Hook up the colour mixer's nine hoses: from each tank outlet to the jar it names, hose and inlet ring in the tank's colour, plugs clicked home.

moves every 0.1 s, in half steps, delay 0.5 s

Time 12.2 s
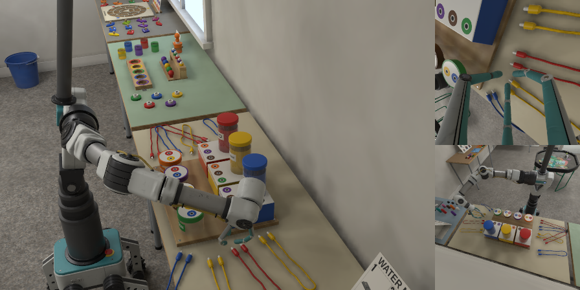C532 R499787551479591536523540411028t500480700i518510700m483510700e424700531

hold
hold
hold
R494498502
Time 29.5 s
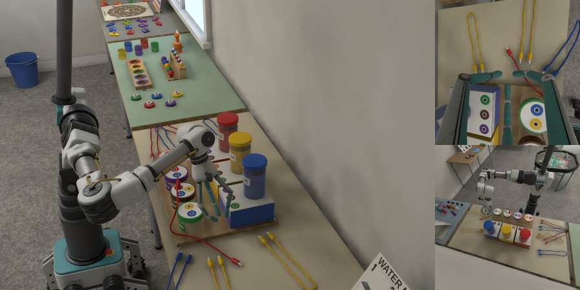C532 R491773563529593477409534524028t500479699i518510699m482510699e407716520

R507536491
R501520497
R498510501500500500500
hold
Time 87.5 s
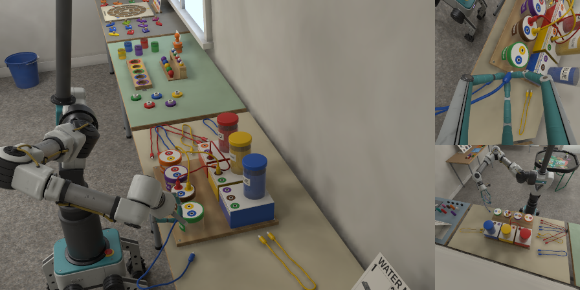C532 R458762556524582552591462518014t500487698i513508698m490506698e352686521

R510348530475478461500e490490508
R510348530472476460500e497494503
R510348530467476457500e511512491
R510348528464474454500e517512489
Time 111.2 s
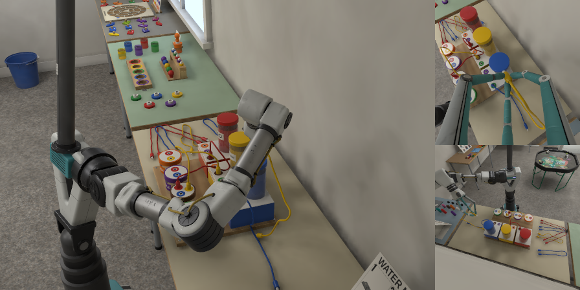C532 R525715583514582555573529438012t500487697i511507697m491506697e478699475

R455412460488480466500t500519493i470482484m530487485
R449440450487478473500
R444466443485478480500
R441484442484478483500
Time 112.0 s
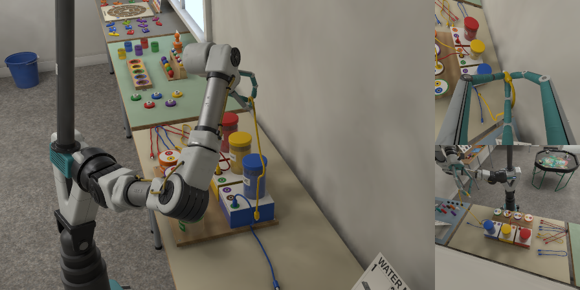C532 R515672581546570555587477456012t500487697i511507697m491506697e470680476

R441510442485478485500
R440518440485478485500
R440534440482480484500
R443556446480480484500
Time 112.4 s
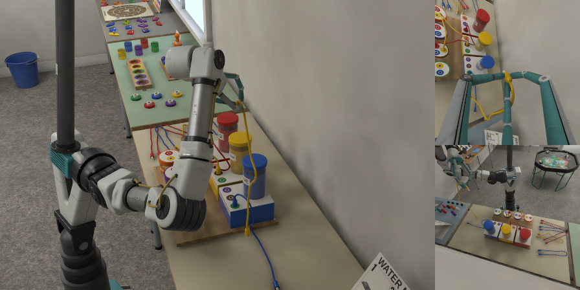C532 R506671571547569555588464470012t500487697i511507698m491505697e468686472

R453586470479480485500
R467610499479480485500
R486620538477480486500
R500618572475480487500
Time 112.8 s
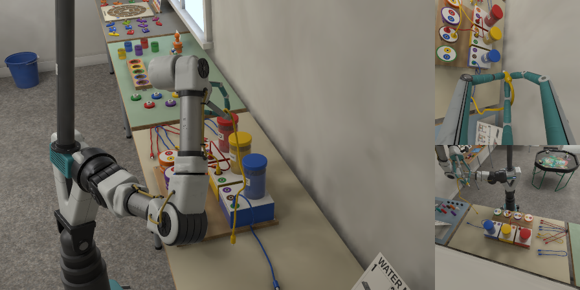C532 R496673561546569555587454485012t500487697i511507698m490505697e469694469

R508608596474480489500
R514598611476482488500
R521590617476482490500
R527584621478482490500
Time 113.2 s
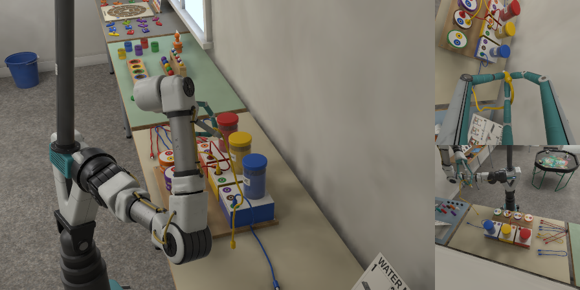C532 R488686554547571553583444501012t500487697i511507698m490505697e472706468

R532582623479482491500e508406534
R536580624481482491500e513394553
R537584621482486492500e522390573
R539586618482488494500
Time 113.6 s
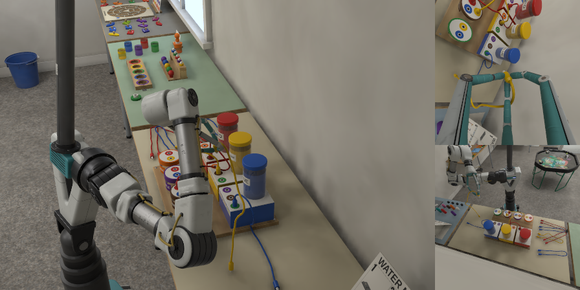C532 R490706568547575547577440519012t500487697i511507698m490505697e474709469

R532596612483492496500
R525604607487496499500
R509614594489500500500
R494620585491500499500e543454638
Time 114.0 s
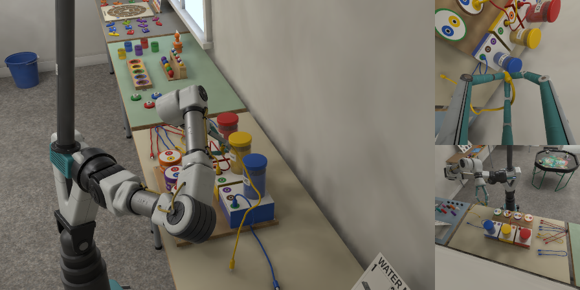C532 R495721588546578542572439534012t500487697i511507698m490505697e474690475

R478614572494500500500
R463604563e542496621
R456582551498500501500e542516602
R455562543500500500500e541530583
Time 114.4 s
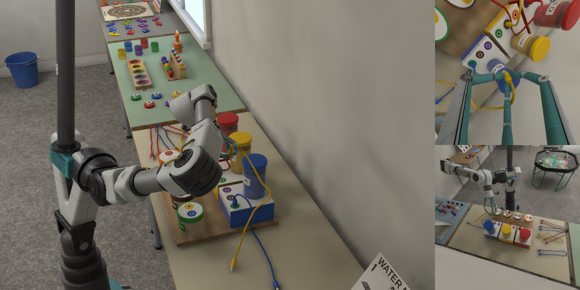C532 R501738607546581535568442545012t500487697i511507698m490505697e478669494

R464540532e534532560
R473524524e525530539
R482510514e520528518
R489504509e516524506
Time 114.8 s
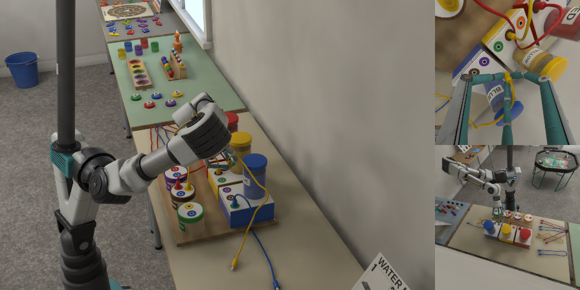C532 R499758620546583531568445547012t500487697i511507698m490505697e484662518

Re512518497
hold
hold
hold
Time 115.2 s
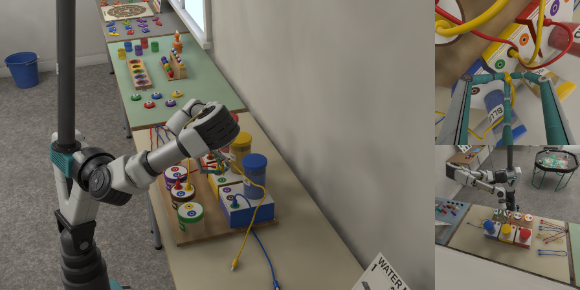C532 R493767626546583530569445547012t500487697i511507698m490505697e490666531

hold
hold
hold
R498500501
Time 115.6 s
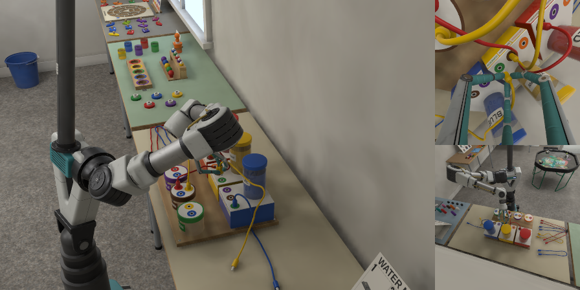C532 R491768627546583531569445547012t500487697i511507698m490505697e492668533

hold
hold
hold
hold
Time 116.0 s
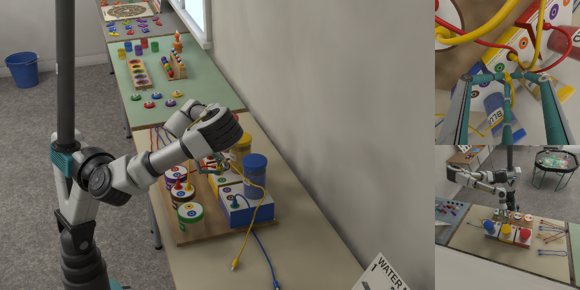C532 R491768627546583531569445547012t500487697i511507698m490505697e492668533

R498500501496500502500
R499502503490500508500e511520500
R502506504484500513500e519532503
R502508504484500513500
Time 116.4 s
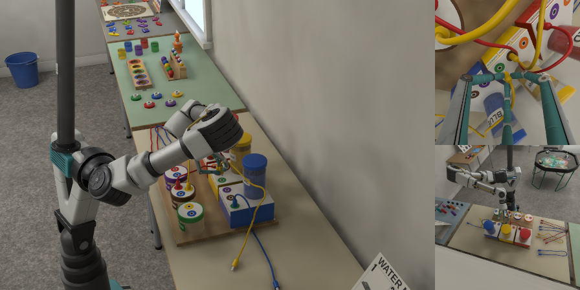C532 R492768627546583531569445547012t500487697i511507698m490505697e492668533

R501510502e515526505
R496510502495500504500
R496510502
R498510501
R498510501
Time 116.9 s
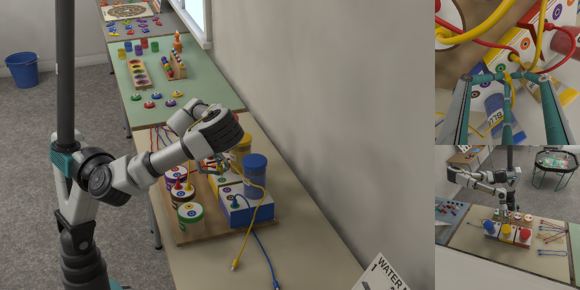C532 R492769627543586527571450550012t500487697i511507698m490505697e493670534

R497510499
R497510499
R497512499
R496512500
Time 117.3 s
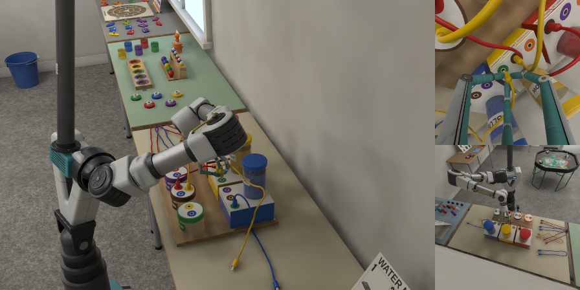C532 R492772627539589522573455552012t500487697i511507698m490505697e495673535

R496512500
R497512499
R497512499
hold
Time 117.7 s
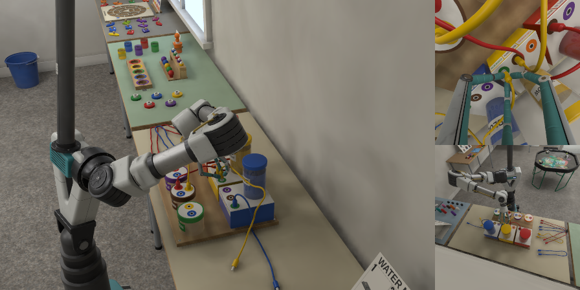C532 R492774627539589523573455552012t500487697i511507698m490505697e495674536

R497508499
hold
hold
hold
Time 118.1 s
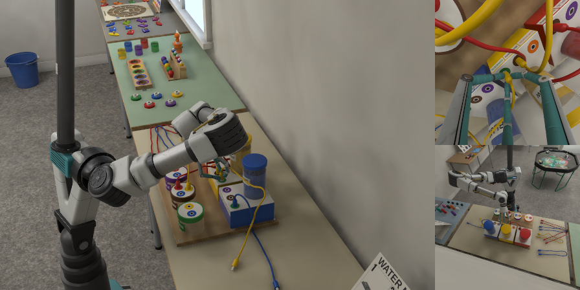C532 R492775627539589523572455552012t500488697i510508698m490506697e496674536

R497502499t500519493i473482487m527484487
R498496501497500503500t500509497i486490494m514492494
R502488504487500521500t500497501i501498500m499501500
R508478508478500540500t500493503i506502502m493504502e512528493
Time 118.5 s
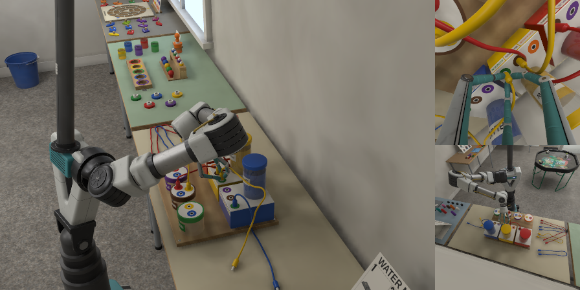C532 R492776627540589523572454552012t500488697i510508698m490506697e496674536

R511470511468500554500t500493503i507502502m493504502e520538500
R514466512468500559500t500497502i504501502m495503502
R508472510474500548500t500501500i501500500
R503482507484500530500t500504500i497498500m501500501
R499490503493500514500t500504499i496498499m503499499
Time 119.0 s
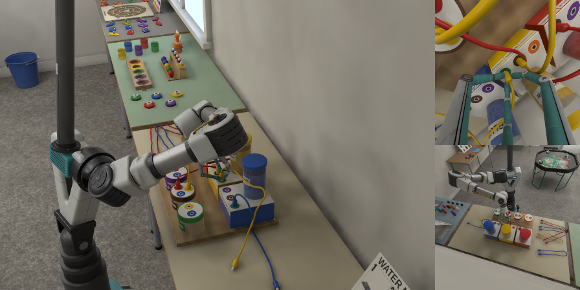C532 R492775627534592519575461554015t500486698i512508698m489506698e496675536

R498496501t500509497i488493496m512494496
Rt500501499i499499499m502500499
Rt500507498i492495497m509496497
Rt500512496i486492494m516491494
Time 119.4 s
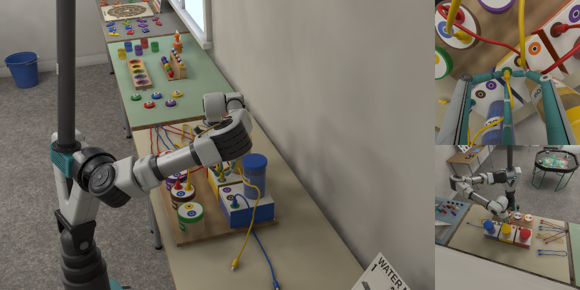C532 R492771627504600502582496557024t500482700i516509700m484509700e499680538

R496498502t500518493i478488490m522487490
Rt500494503i505504503m496503503
Rt500496502i501502502m499501501
Rt500501500i496499499m505498499
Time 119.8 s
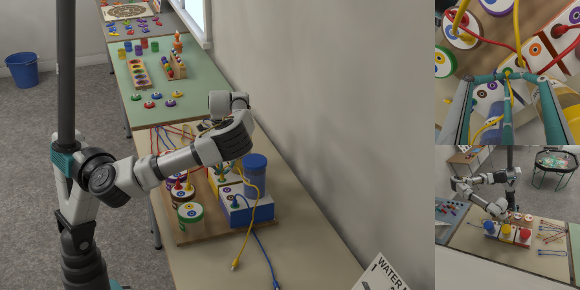C532 R492771627500600500582500557010t500488698i509505698m490505698e499681540

Rt500505499i493496498m507496498
R497504499t500505499
R499508498
R498518496t500504499i493497498m507497498
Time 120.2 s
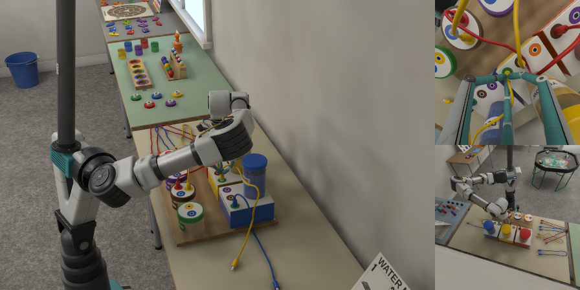C532 R492771627500600500582500557005t500491698i508503698m492504698e499681540

R500526496
R500532496
R502536495
R502530495
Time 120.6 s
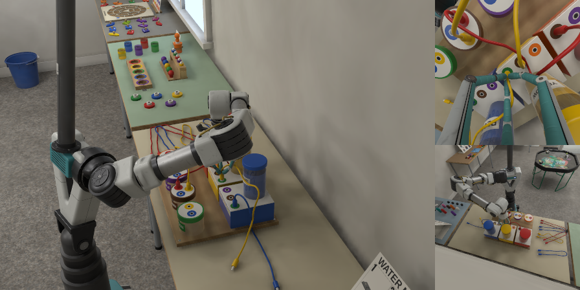C532 R492771627500600500582500557004t500492698i507504698m492504698e499681540

R501532493
hold
hold
hold
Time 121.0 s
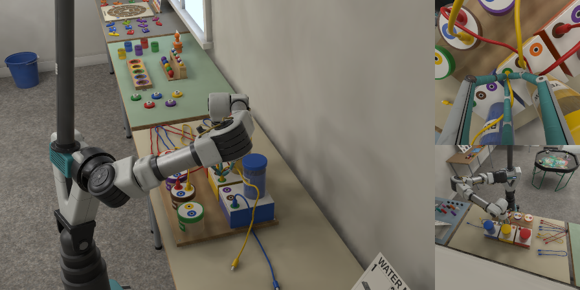C532 R492772627501600501582499557004t500492698i508504698m492504698e499682540

R501514497
R497500499
R498490501t500502500i495498499m504498499
R496482502t500497501i501501501m499501501
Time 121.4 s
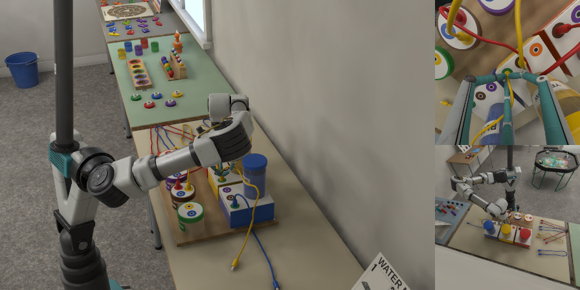C532 R492773627501600501582499557005t500492698i508504698m492504698e499682540

R496476502t500489501i509506501m491506501
R496472500t500495501i504503501m495504501e498498501
R496458500t500493500i507505500m491507501e498498496
R496442500t500491500i508505500m488508501e495490493
